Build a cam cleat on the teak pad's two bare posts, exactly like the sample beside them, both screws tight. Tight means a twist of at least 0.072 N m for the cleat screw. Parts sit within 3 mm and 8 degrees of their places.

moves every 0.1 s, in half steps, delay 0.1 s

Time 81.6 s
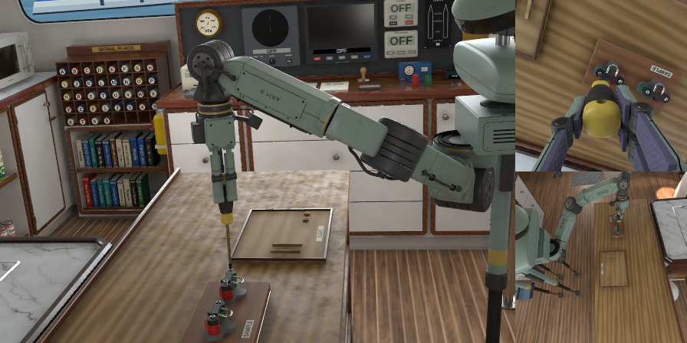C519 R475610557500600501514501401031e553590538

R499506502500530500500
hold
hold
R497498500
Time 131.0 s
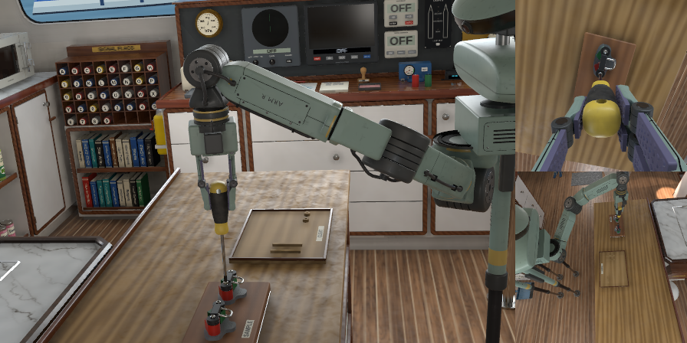C519 R474610545500600500600500498031e554590537

R500504497501620498500e502498501
R498504499500618497500
R498504499498620499500e499500502
R498504499500622500500e500498500
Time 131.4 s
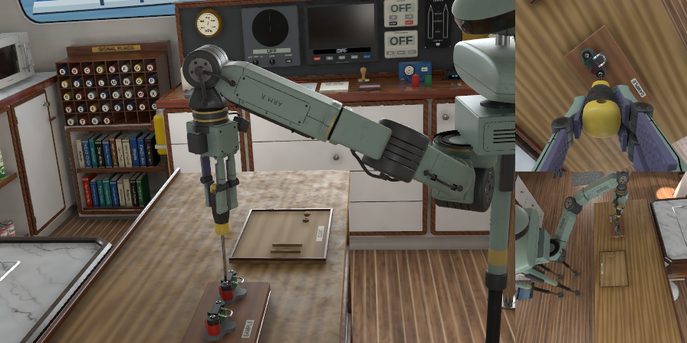C519 R473610545500600500564500423031e553590537

R498504499501612498500
R497498500500572497500e500494507
R497492500498520499500
R502490501500460500500
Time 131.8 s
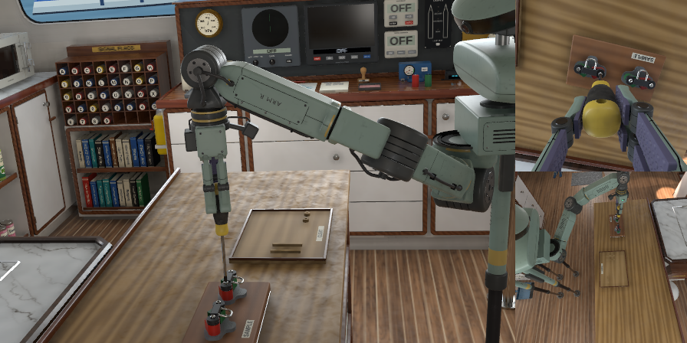C519 R473610544500600500506500400031e553590537

R503494500499410502500
R503498500499388502500
R502500501500382500500
R502500501500382500500e510480507
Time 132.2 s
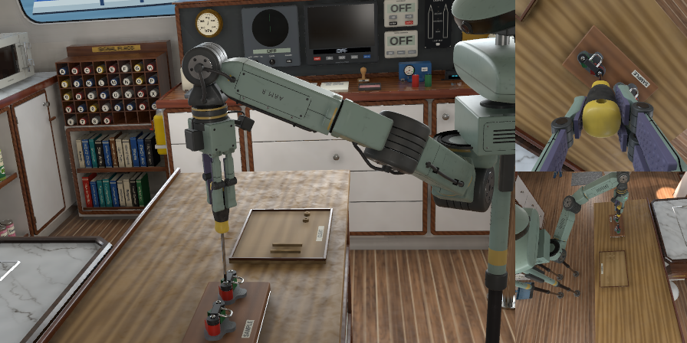C519 R473609544500600499564500423031e554587538

R502498501500384500500
R503498502499382502500
R500500503499382502500
R500500503500382500500
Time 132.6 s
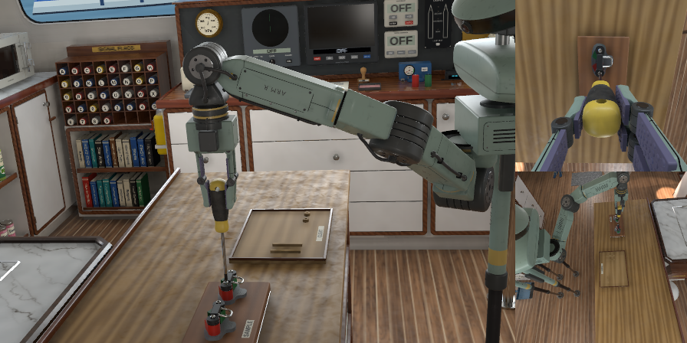C519 R474609545500600499600500498031e557583540

R499498502500382500500e501492506
R499498502500382500500e498498503
R499500502499380502500e500502500
R499500502499380502500
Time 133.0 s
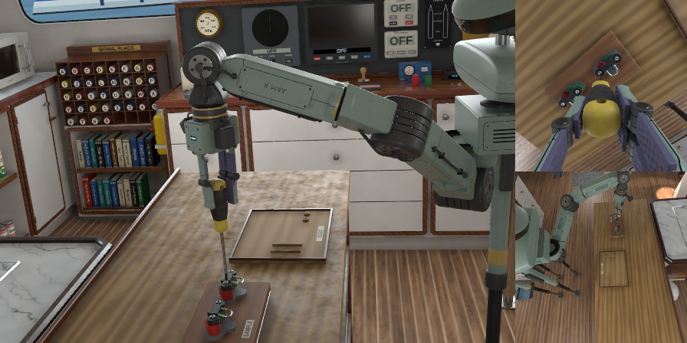C519 R473609545500600500567500574031e557581541

R499500502500384500500e499500502
R497498500500380500500e496504499
R497500500500382500500e496504499
R498500499499380502500e500500500
